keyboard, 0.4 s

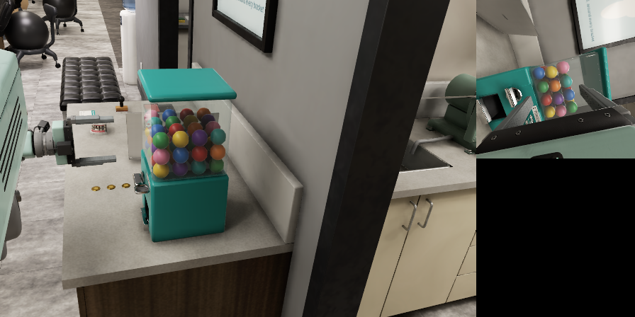R -312 535 1072, 95 0 32, 0 -100 0, 110. Base. Camera 810, 4 47 88, 100 -8 0

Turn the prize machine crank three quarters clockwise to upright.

> f38
